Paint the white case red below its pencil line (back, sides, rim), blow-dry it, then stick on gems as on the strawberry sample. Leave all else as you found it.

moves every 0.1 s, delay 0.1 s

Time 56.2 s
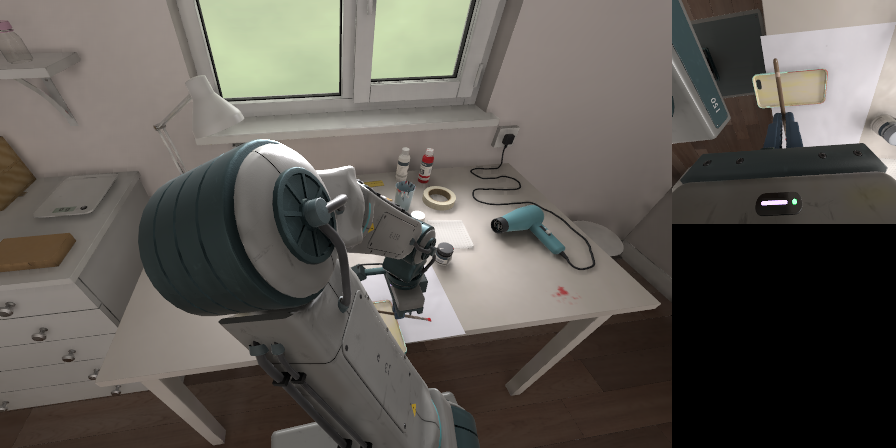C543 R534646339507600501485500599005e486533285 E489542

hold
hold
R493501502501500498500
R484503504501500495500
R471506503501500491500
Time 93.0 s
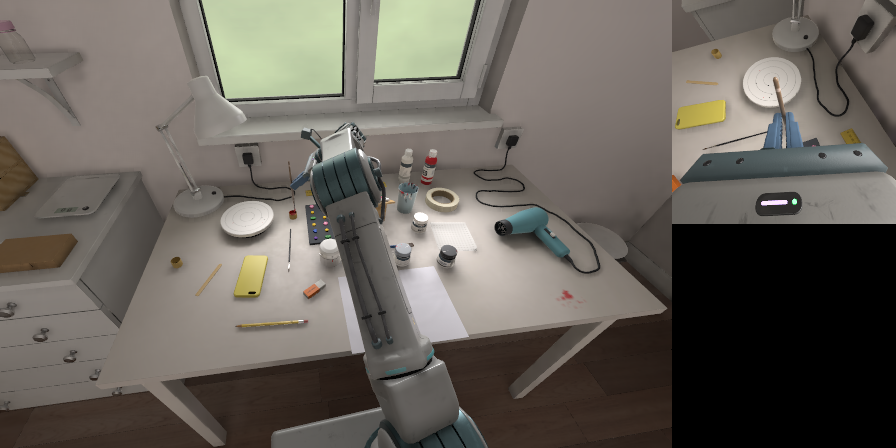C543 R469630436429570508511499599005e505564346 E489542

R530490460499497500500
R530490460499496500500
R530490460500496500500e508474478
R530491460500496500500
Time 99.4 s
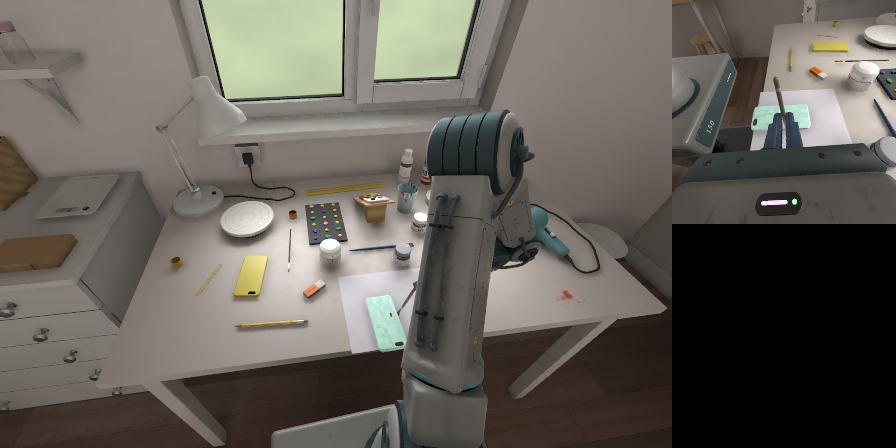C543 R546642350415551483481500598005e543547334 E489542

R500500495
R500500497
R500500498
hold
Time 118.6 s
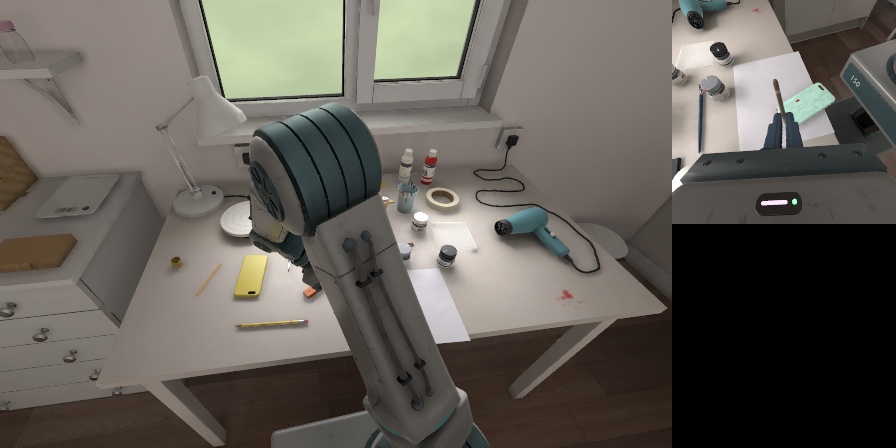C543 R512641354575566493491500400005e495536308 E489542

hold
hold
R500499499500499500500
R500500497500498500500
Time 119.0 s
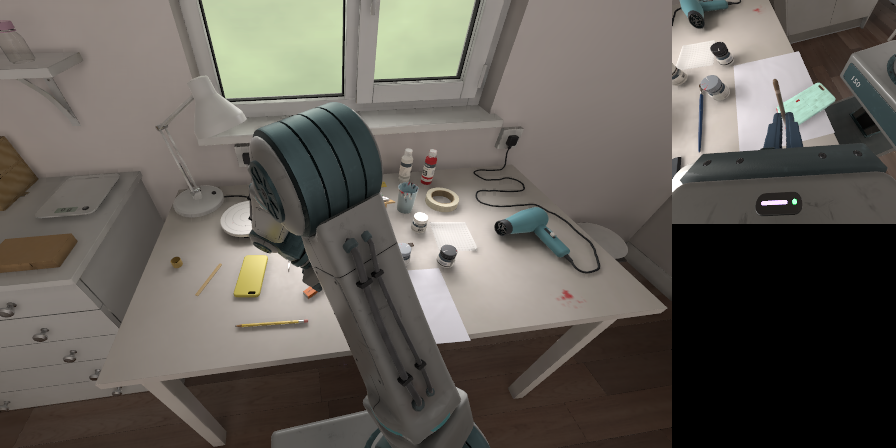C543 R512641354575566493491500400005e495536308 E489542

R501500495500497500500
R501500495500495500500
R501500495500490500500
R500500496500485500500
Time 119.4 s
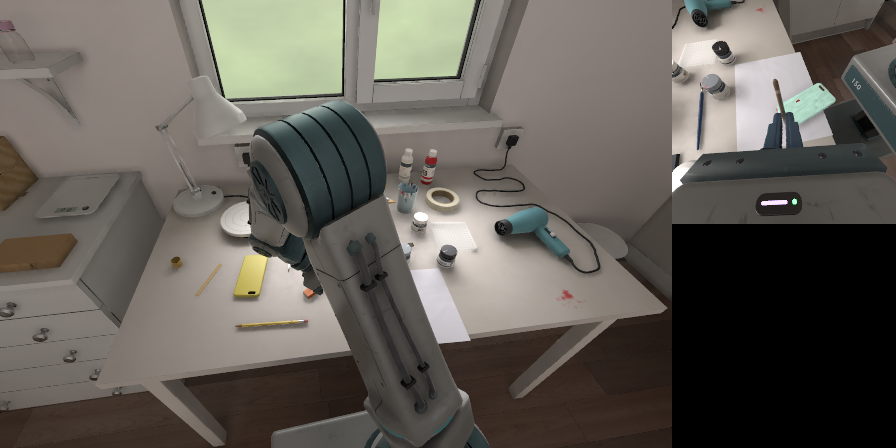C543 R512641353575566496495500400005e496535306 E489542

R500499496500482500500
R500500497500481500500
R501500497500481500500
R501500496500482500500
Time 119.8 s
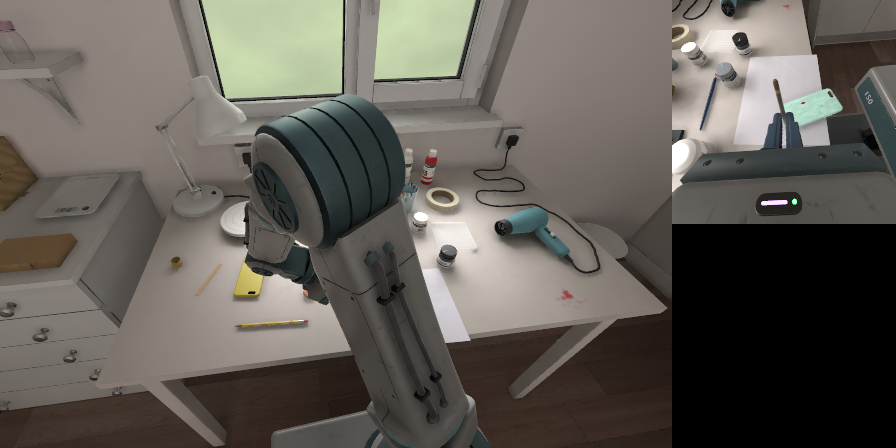C543 R512641351574565515519500402005e498531300 E489542

R502500494500487500500
R504500492500493500500
R506500491
R506499490
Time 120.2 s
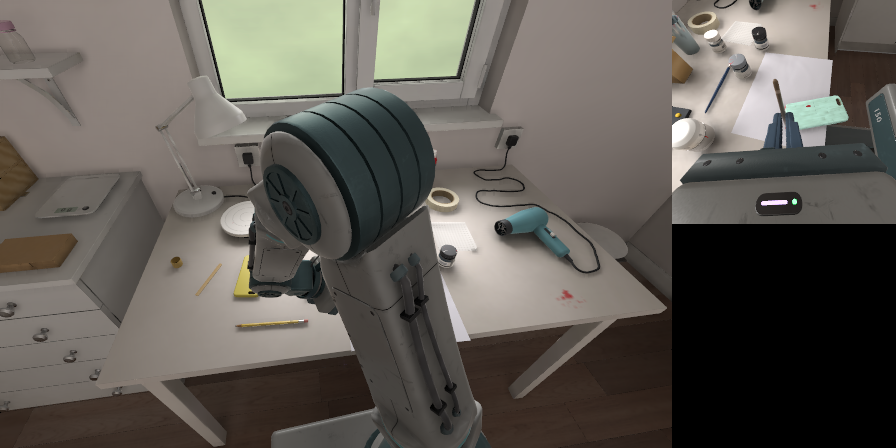C543 R513641349570565529538500407005e502529295 E489542

R505500491500501500500
R503500493
R502500496500501500500
hold
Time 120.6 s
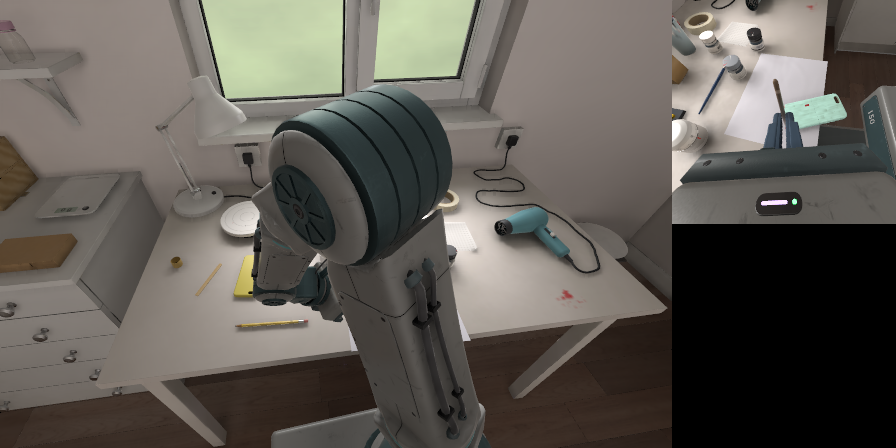C543 R515641345570565529538500407005e504528293 E489542

hold
hold
hold
R500500501
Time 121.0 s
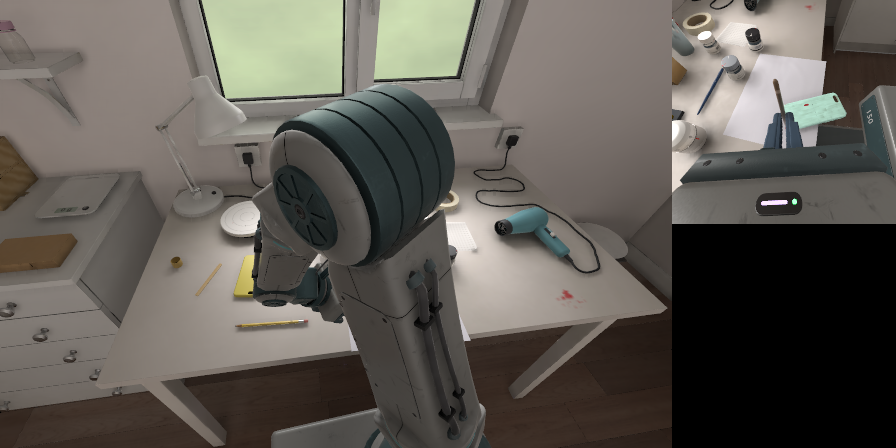C543 R515641345570565528537500407005e504528293 E489542

R499500502
R498500503
R498499503
R499496502
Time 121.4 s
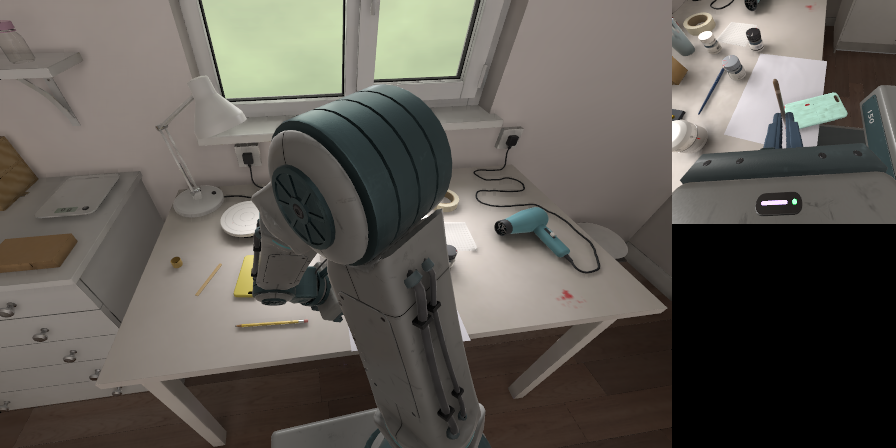C543 R515641345570565528537500407005e503528293 E489542

R500491501
R503486501499500502500
R509484501498501505500
R521488501496502512500
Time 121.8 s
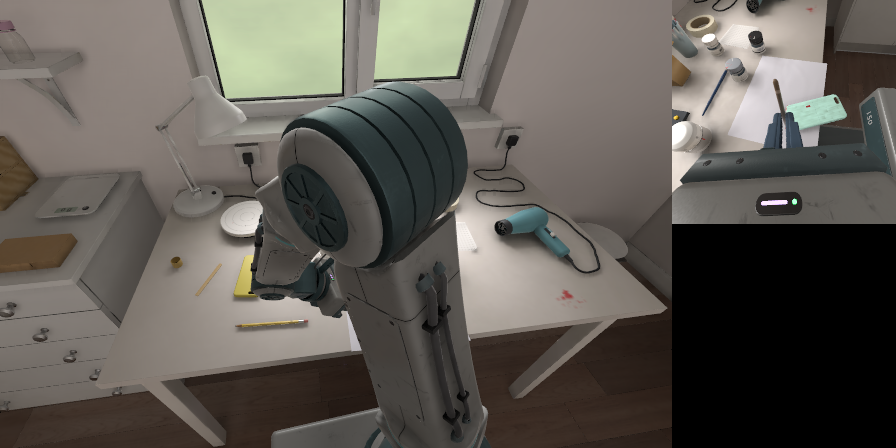C543 R515638346570566528537500407005e507526291 E489542

R533495502493503518500
R541500503492504522500
R543503503491504524500
R543506502491504525500
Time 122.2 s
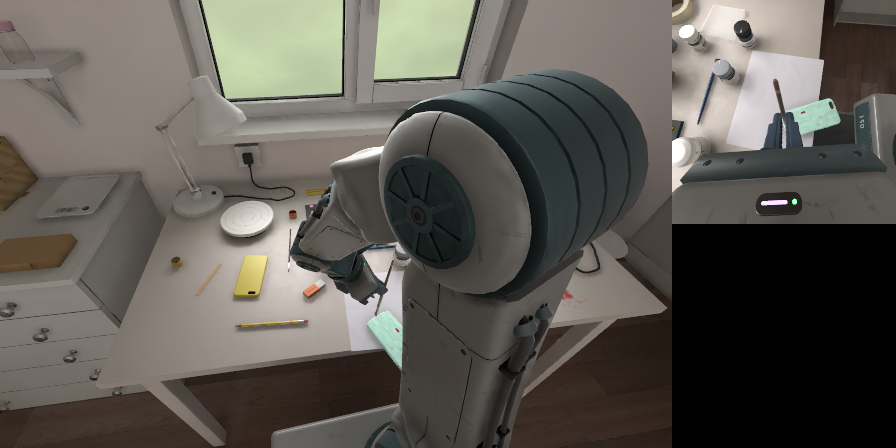C543 R527635347553583519533500406005e522522282 E489542

R543508502492503525500
R542510503493503524500
R542511504493503524500
R541513504493503524500
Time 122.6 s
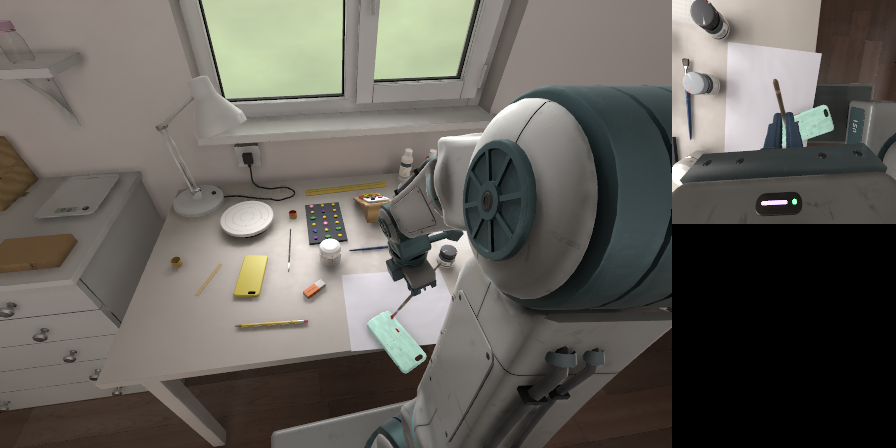C543 R545638348521598506528500404005e530521280 E489542

R540514505494503524500
R540516505495503525500e511517564
R542517506495503525500
R543517506495503526500
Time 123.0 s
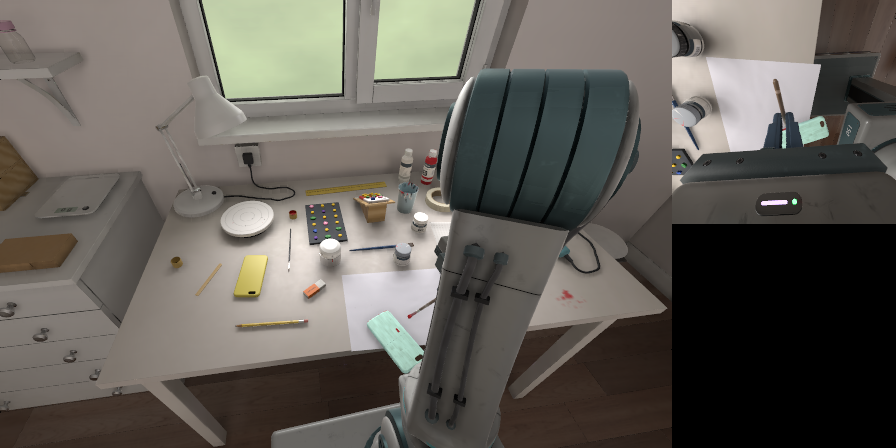C543 R563644349486599496523499403005e532526300 E489542

R543516505496504526500
R543516505496504526500e565543544
R543515504496504525500e575545527
R538517503497503522500e573543512
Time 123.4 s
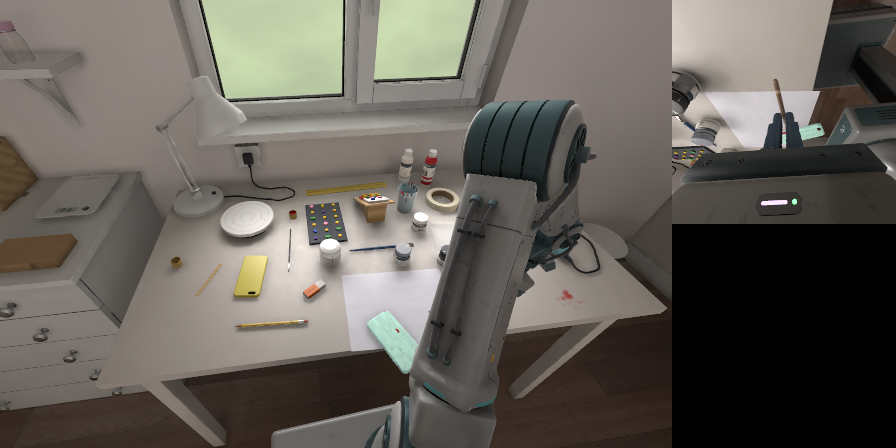C543 R581651352451587491518500402005e553541325 E489542

R530518502498503517500e563538502
R517520502498502510500e544528497
R507521501499501504500e528518496
R500518500500500501500e516511496
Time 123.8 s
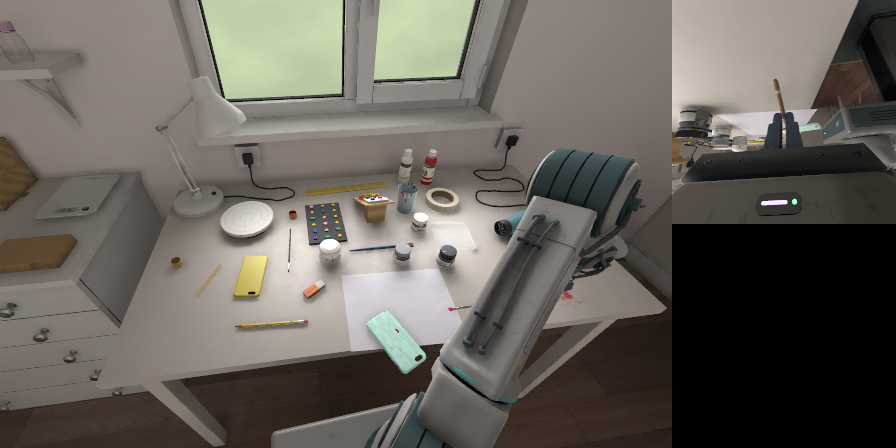C543 R594659353430571490514500401005e578557327 E489542

R499513500e510506496
R500509500e507504497
R500505500e506501496
hold
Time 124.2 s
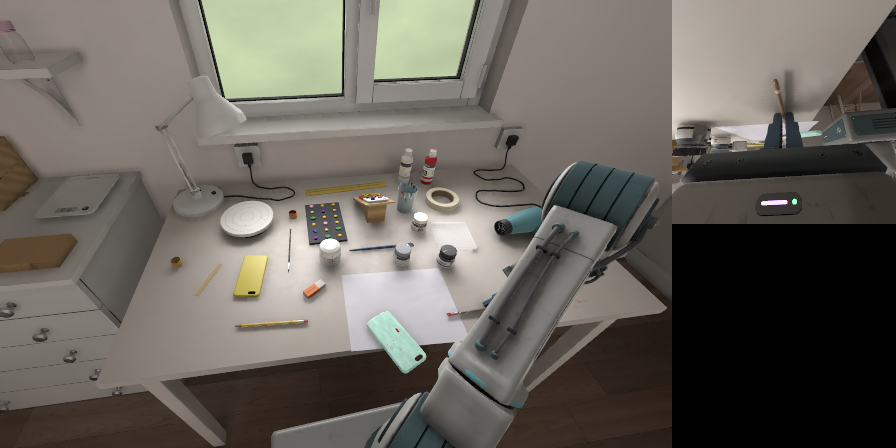C543 R594665353429570490514500401005e584560326 E489542

hold
R500500500500500500510
R500500500500500500503
R500500500500500500505e503499495
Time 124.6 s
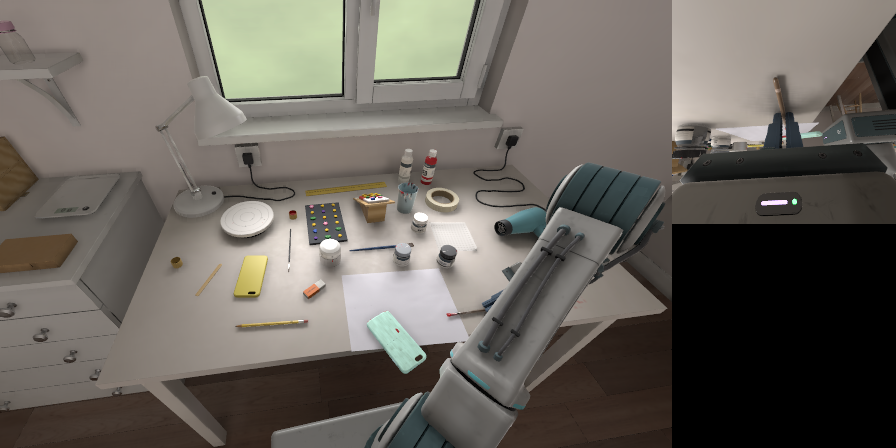C543 R594666353429570490514500401015e585561325 E489542

R500499500e505498493
Re505498493
R500495500
R500491500e501494492
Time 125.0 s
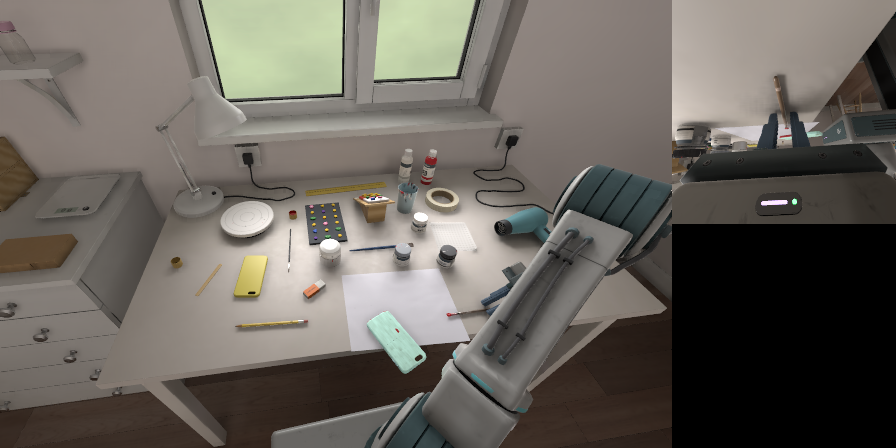C543 R594665353430570490514500401017e586560323 E489542

R500482500e498489490
R500475500
R500474500
R500480500
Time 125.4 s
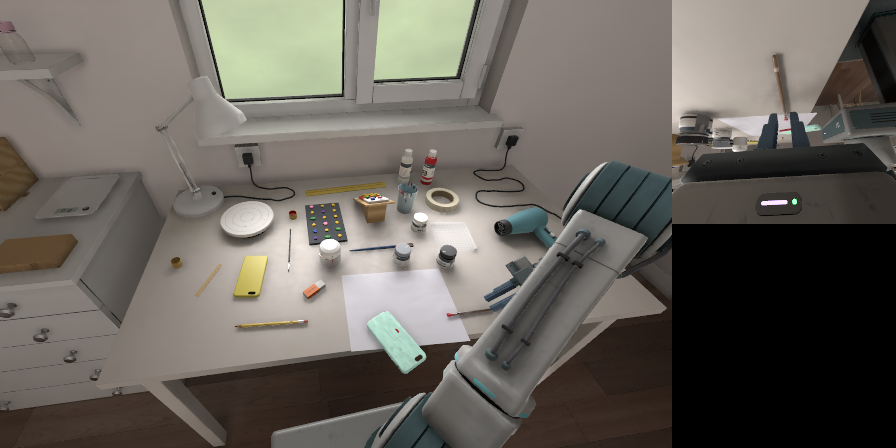C543 R594659353430570490514500401017e585556320 E489542

R500489500
hold
hold
R494499499500503497504
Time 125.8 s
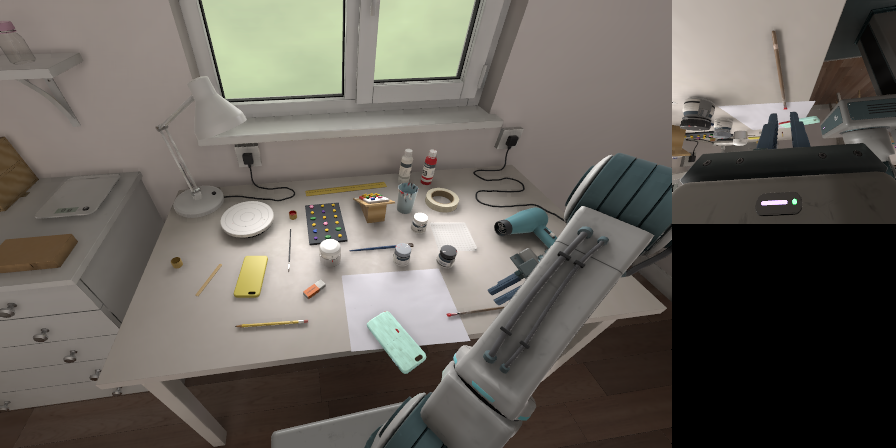C543 R594653353430570490514500401017e584554318 E489542

R486499497500507494514
R475499495501513489500
R468499493500517486511
R464498491499519484500
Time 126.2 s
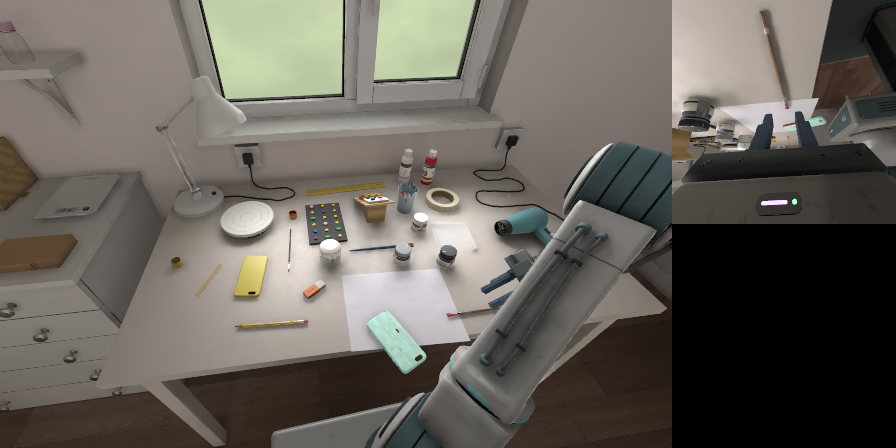C543 R589653352435576497504500400031e578547314 E489542

R463498490498520483511
R463498490497520483500
R463497489495520483511
R464497488494520484500
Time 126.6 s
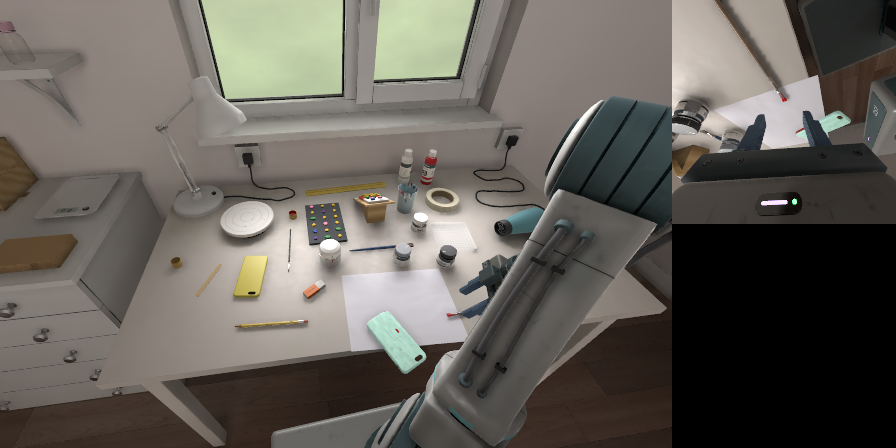C543 R573652348456589511475500403053e559532304 E489542

R464497488493520485511
R464497488491520485500
R465497488490520485510
R466497490490519487500
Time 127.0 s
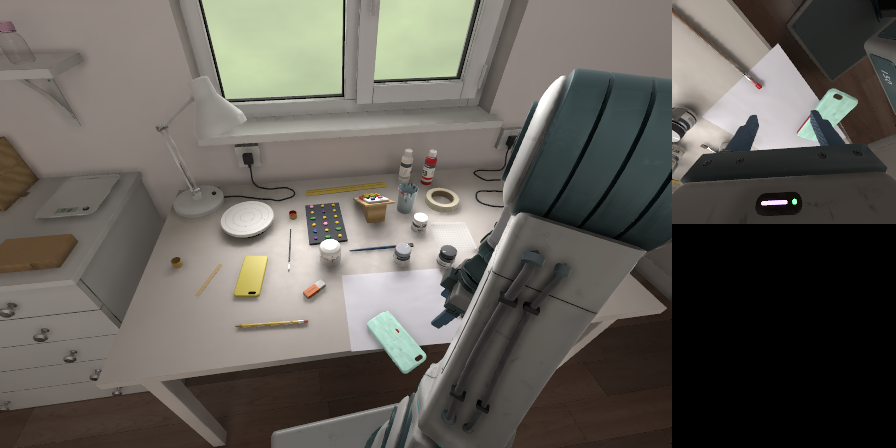C543 R558651343481598511448499414075e541524292 E489542

R466497491490519488511
R465496489489520489500
R465496484488520489504
R471496484490516491500
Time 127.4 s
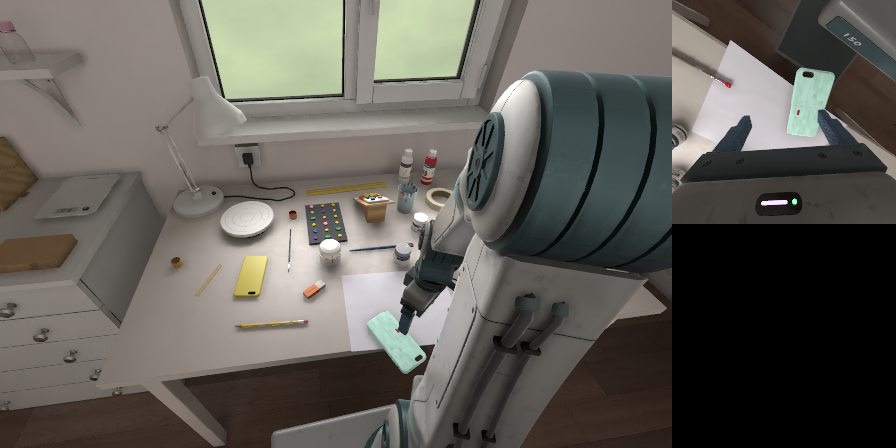C543 R541649338502600497425500434100e531522285 E489542

R480498489493512494500
R489499494496507497500
hold
hold
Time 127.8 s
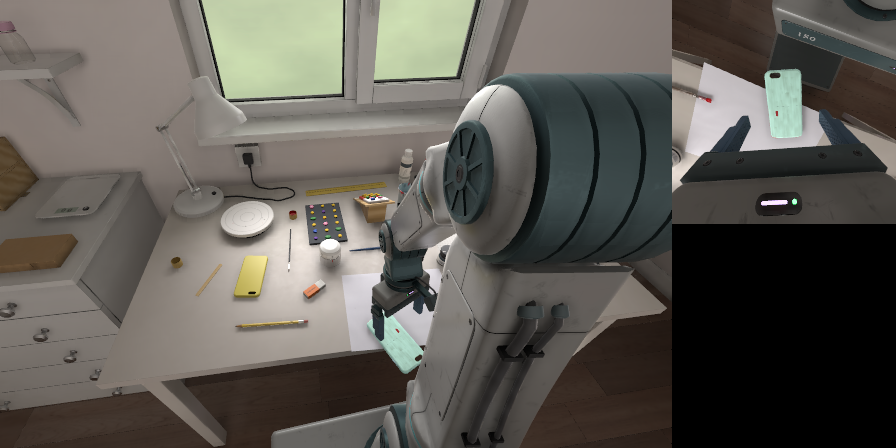C543 R534649334509599487416501445100e530522286 E489542

hold
hold
hold
hold
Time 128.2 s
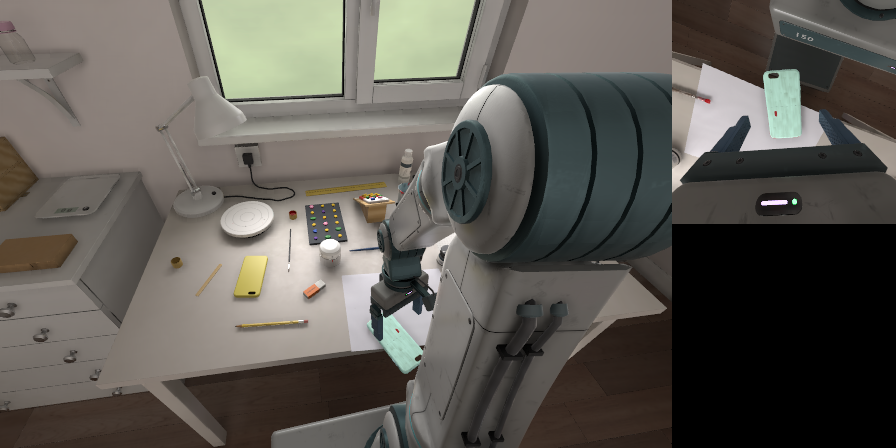C543 R534649334509599487416501446100e530522286 E489542

R503503496498500499497
R506507492495501497492
R510514486490501494500
R513519482488501492496e493509533
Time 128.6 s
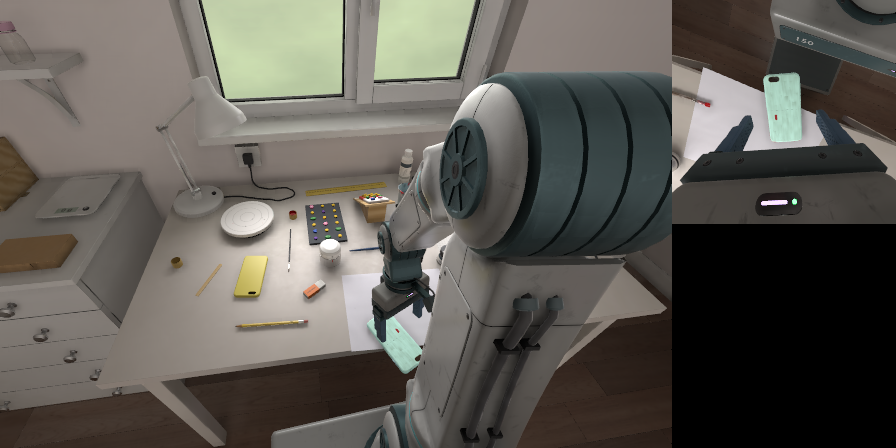C543 R535651332512598482416500446092e529523291 E489542

R514523481488500493500
R512524484490500494500
R507523490494501496500
R503521496497500498500
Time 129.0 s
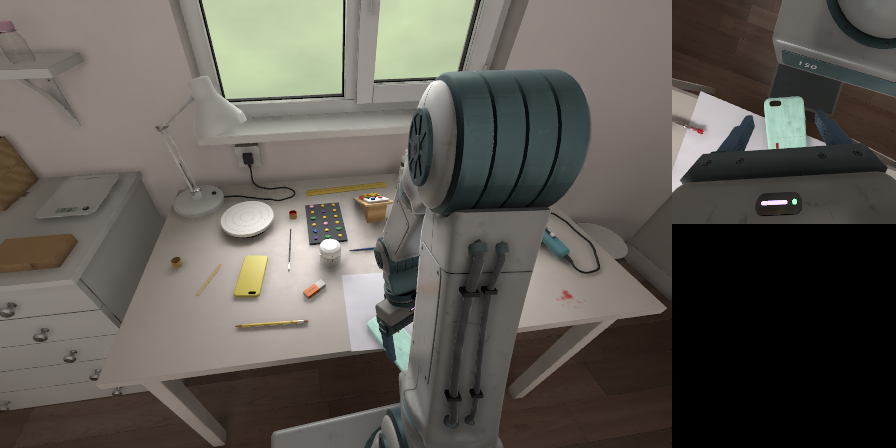C543 R541660325521592467415500447088e526528306 E489542

R501514498
R500508500
hold
hold
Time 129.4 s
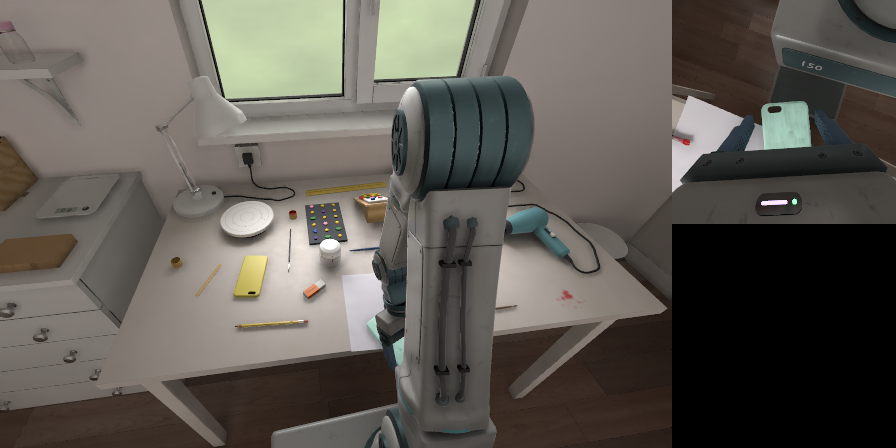C543 R541665324522591465415500447088e526530311 E489542

hold
R500500500500500500496
hold
hold
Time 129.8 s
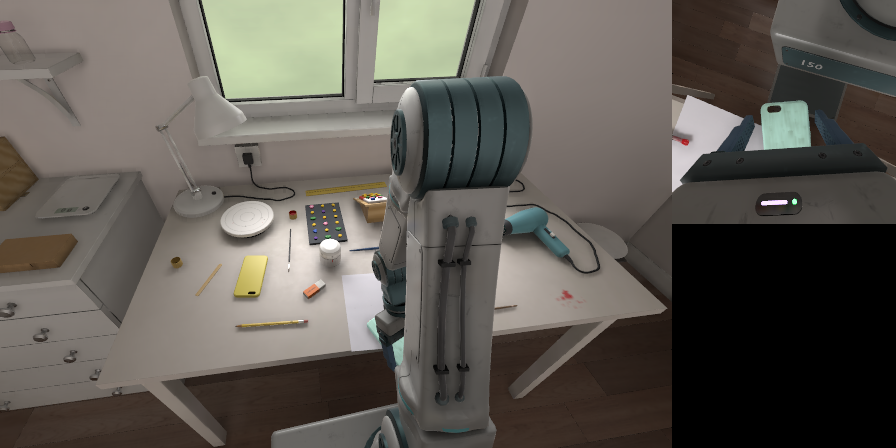C543 R541666324521591466415500447087e526530311 E489542

R500500500500500500496
hold
R500500500500500500496
hold
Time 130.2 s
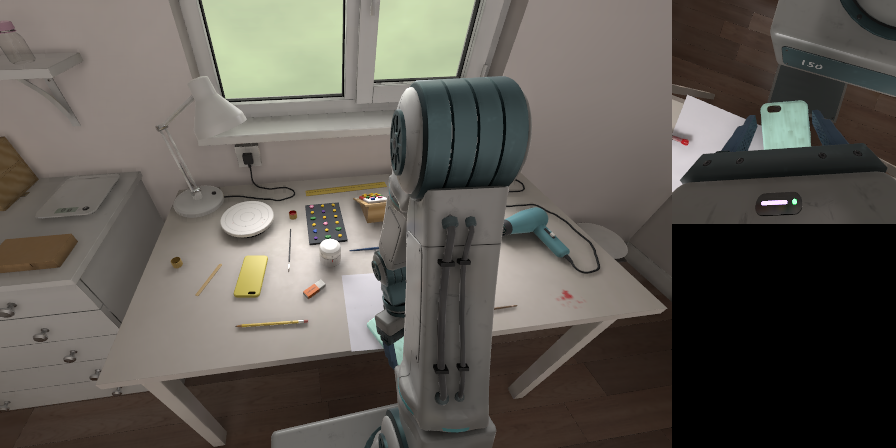C543 R541666324522591466415500447080e525530311 E489542

R500500500500500500496
hold
R500500500500500500496
hold
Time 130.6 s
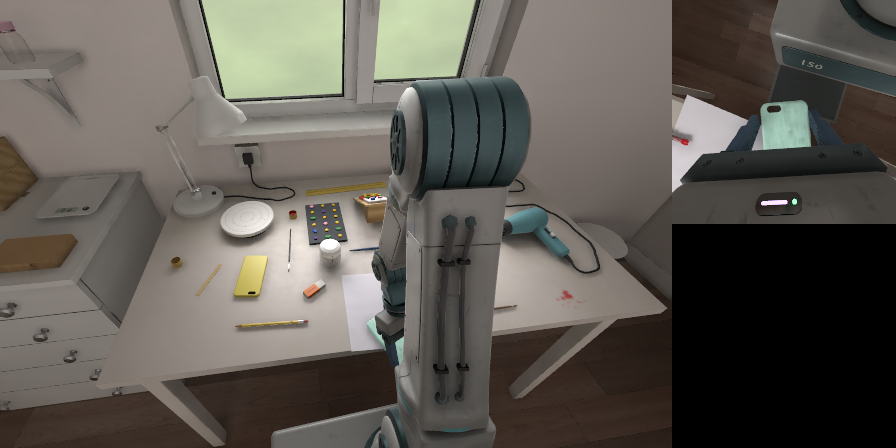C543 R541666324522591466415500447072e525530311 E489542

R500500500500500500496
hold
hold
hold
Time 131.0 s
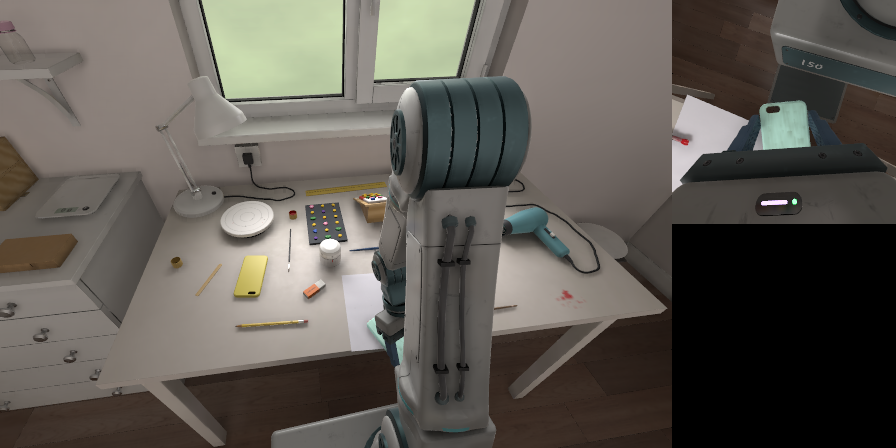C543 R541666324522591466415500447069e525530311 E489542

hold
R500496501500501500500
R500492502500502500500
R498488509500506500500
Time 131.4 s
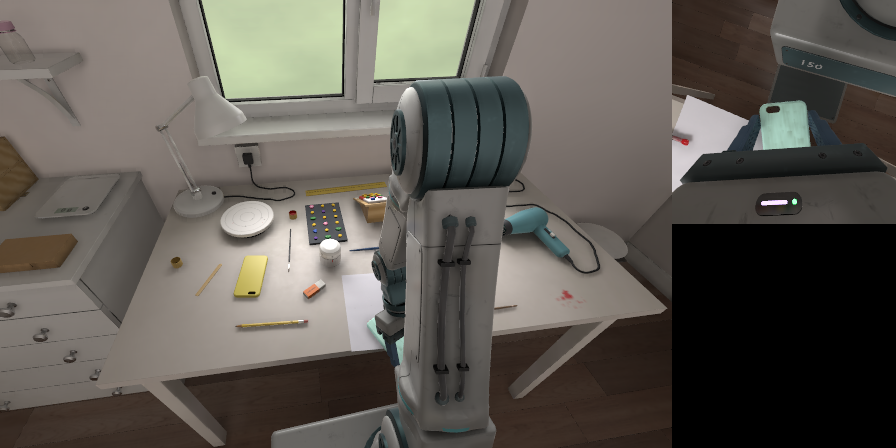C543 R541665324521591465415500447069e526530311 E489542

R495486516500511500500
R493486525500516500500
R492488529500520500500
R492492530500520500500
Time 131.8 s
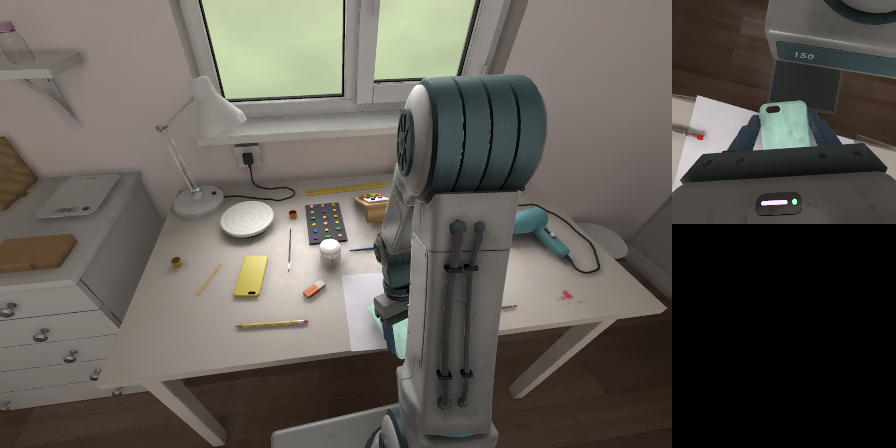C543 R539660330516591463408500460069e527529309 E489542

R492497527500518500500
R495507518500512500500
R498517509500506500500
R499519503
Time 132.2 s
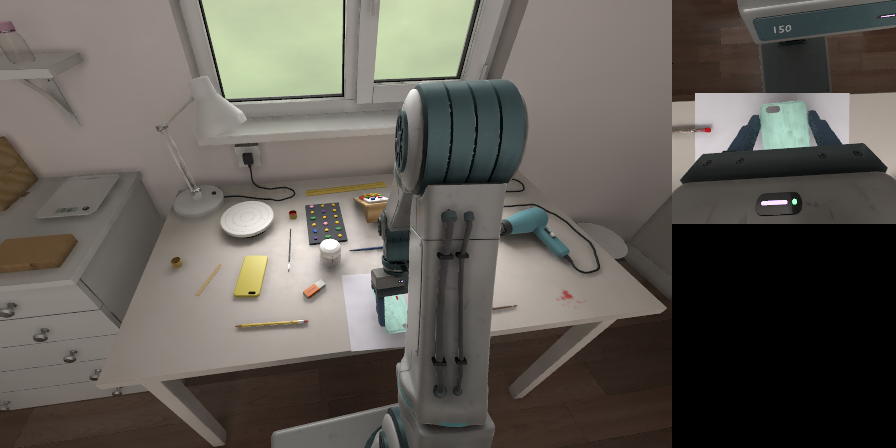C543 R536659341507591460401500484069e527532315 E489542

R499516501501501500500
R500510500
R501505500
R500502500
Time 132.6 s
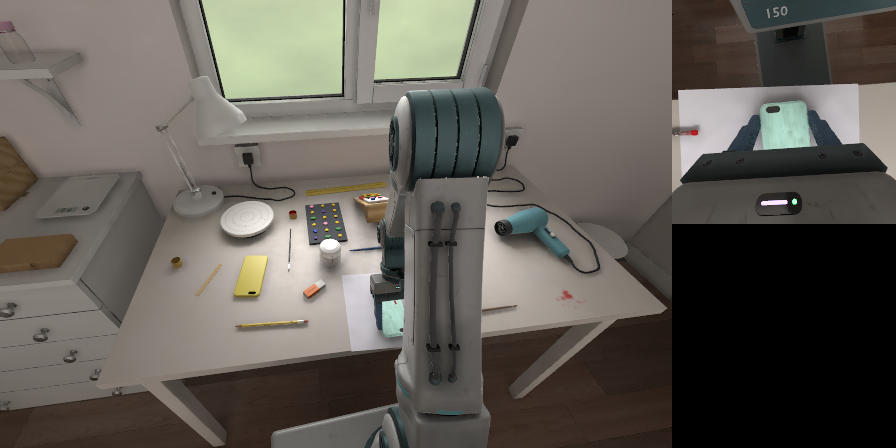C543 R536666342506591460401500486069e527536321 E489542

hold
hold
R500501500500500500510
R500500500500500500508
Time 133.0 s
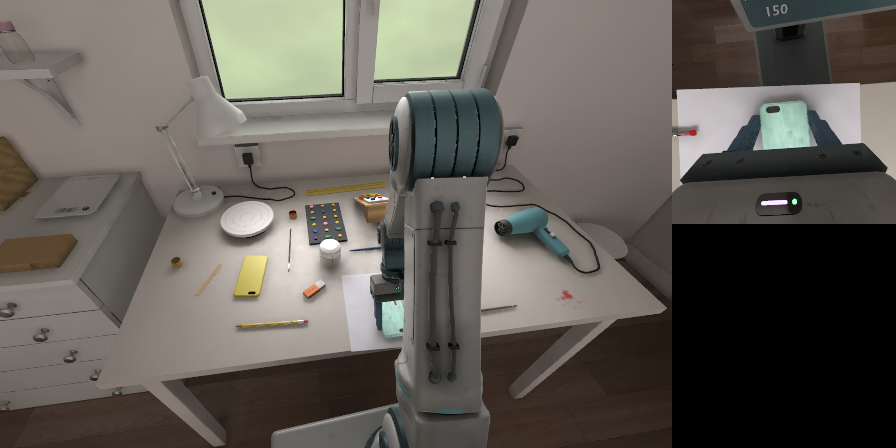C543 R536666342506591460401500486069e527536322 E489542

hold
hold
R500500500500500500509
hold
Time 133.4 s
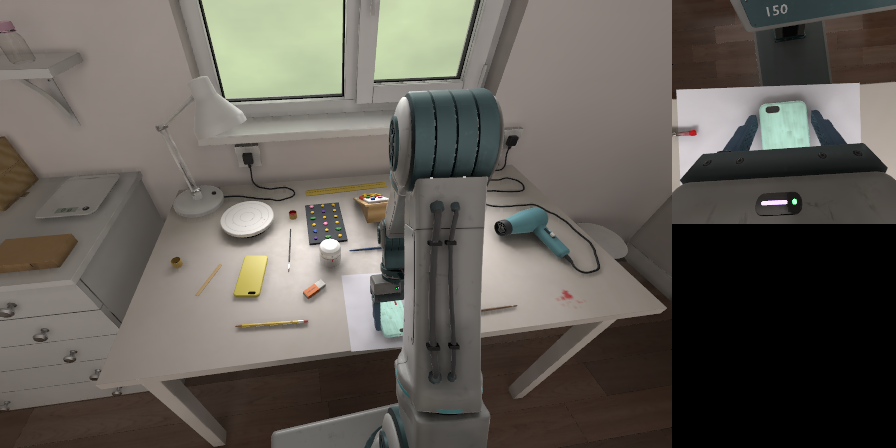C543 R536666342506591460401500486077e527536322 E489542

hold
hold
R500498500
R500490501
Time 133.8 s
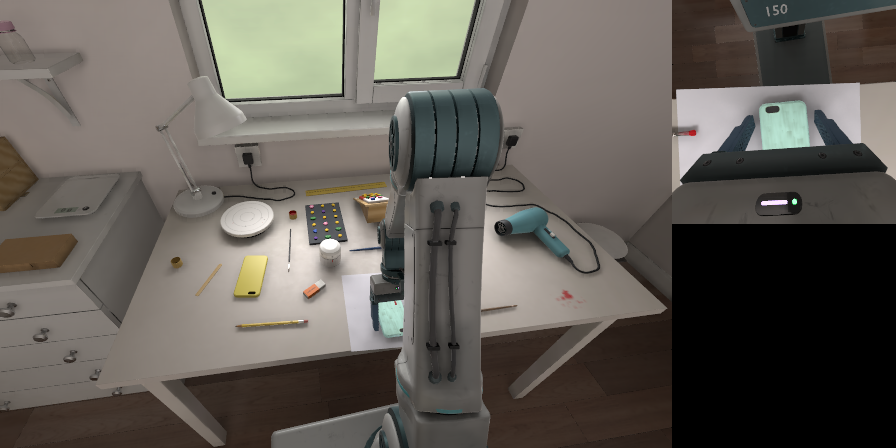C543 R536666342506591460401500486086e527536322 E489542

R500480503
R499467510
R498459517
R498464517
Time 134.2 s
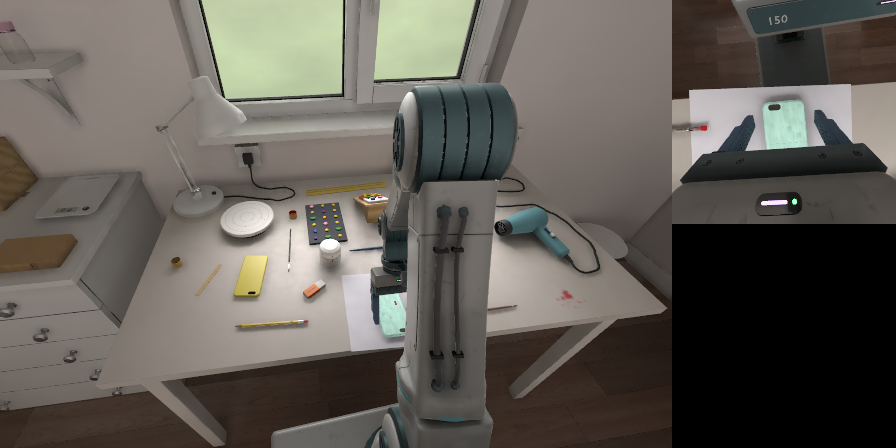C543 R536658344506592460401500486086e527533316 E489542

R498475513
R498488507
R499496503
hold
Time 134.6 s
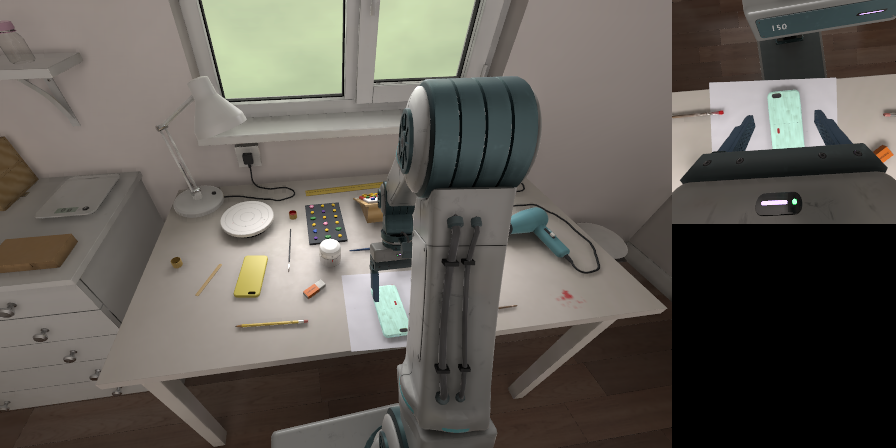C543 R535646350506592460401500486086e527530311 E489542

hold
hold
hold
hold
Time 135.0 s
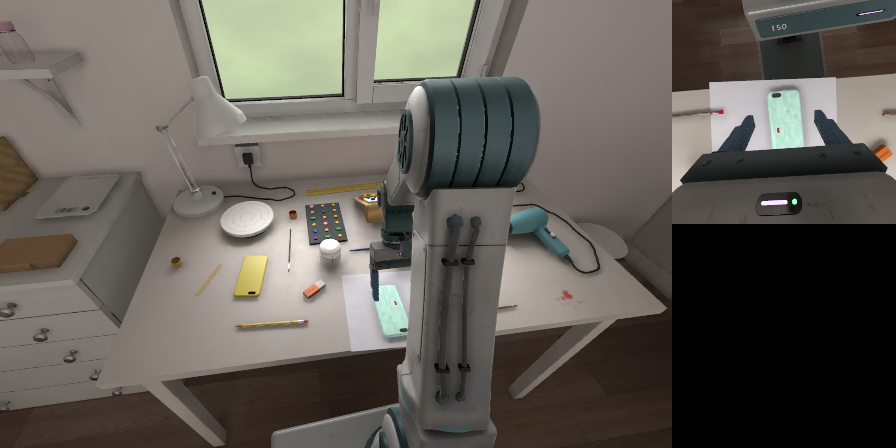C543 R535646350506591460401500486086e527530311 E489542

R505500500502495500497
R511500501504490501489
R519500502507483502500
R525500502510476504492
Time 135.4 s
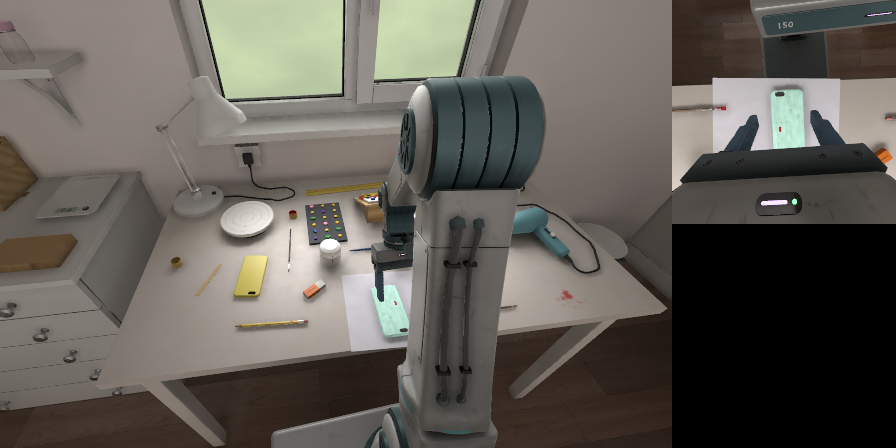C543 R538646350508593464403500477075e528529309 E489542

R528500503511473505500
R529500503511472505493
R528500503510472506500
R527499502509472508492
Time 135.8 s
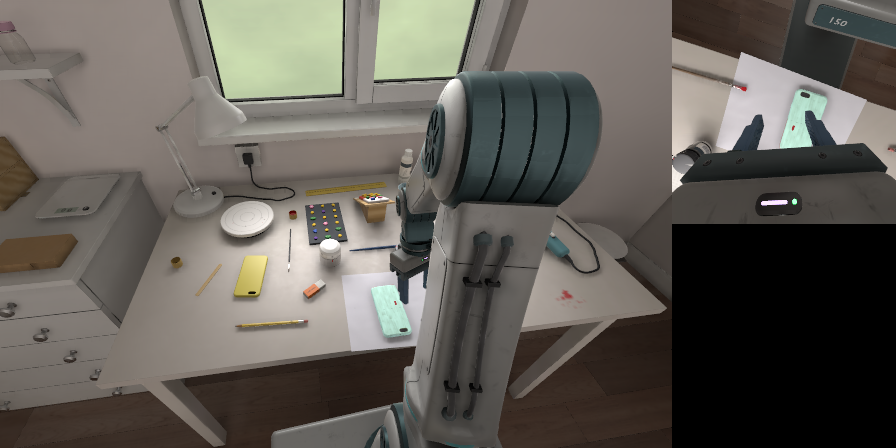C543 R548647351512597481416499446060e531526302 E489542

R526499502509472509500
R526499502508471509492
R526498501507471510500
R525499501505471511492
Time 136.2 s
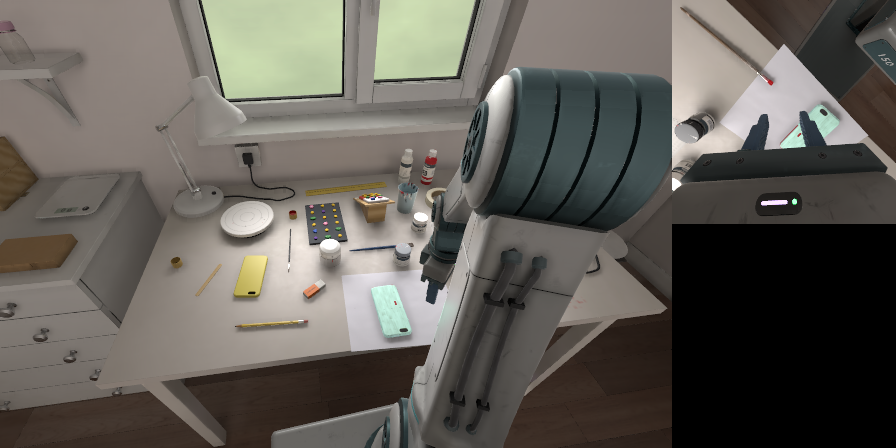C543 R559646352504600497445500417044e537525296 E489542

R525499501504471512500
R525499500504471512493
R525498499503472512500
R524498499501473511497
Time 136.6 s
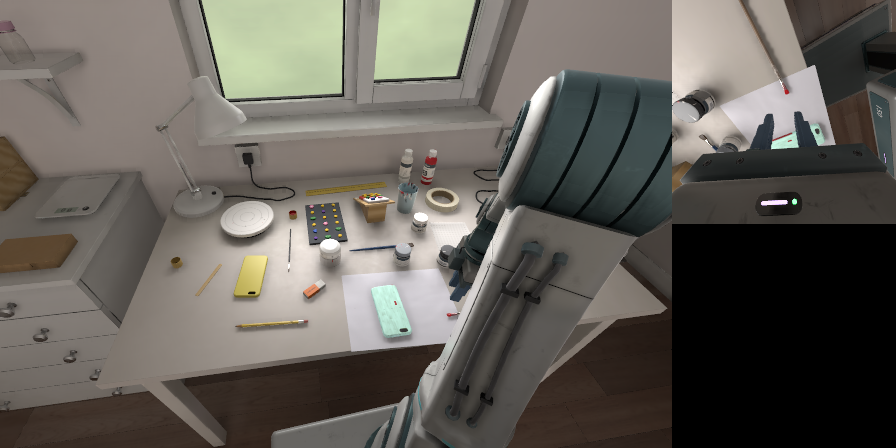C543 R570646352488599502483500402029e545526297 E489542

R518499499500479509500
R512500499500486506500
R506499499500493503500
R502500499500497501500
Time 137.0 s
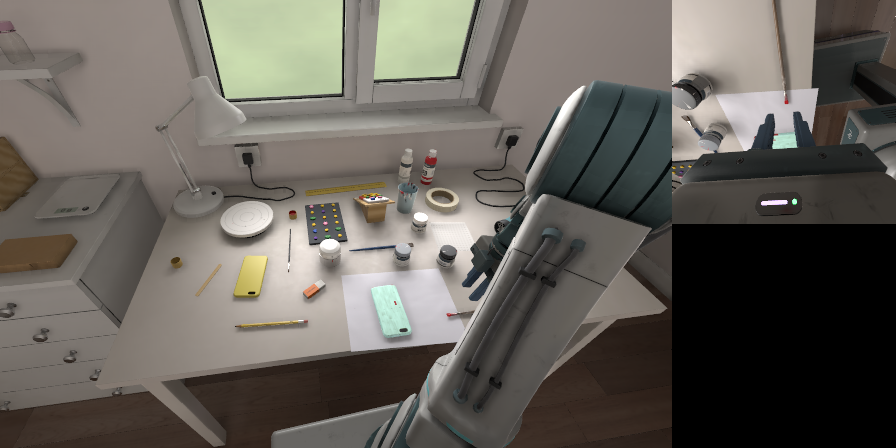C543 R578645351474597497514500401026e554529302 E489542

R500500500
hold
hold
hold
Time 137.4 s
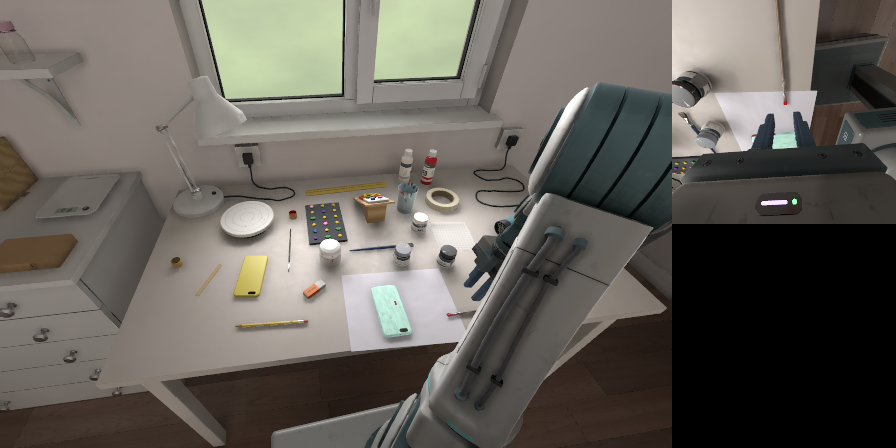C543 R578645351474597496516500401026e554530302 E489542

hold
R503503500500501503500
R507507500499501507496
R514513500498502512500
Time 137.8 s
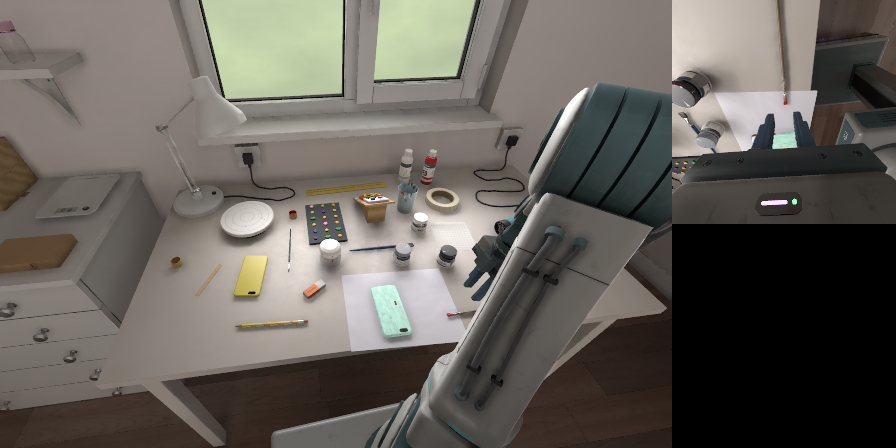C543 R579645351473596496515501401026e555530302 E489542

R518516500498503516500
R521518500498504518500
R521518500498504519496
R521519500498503519500
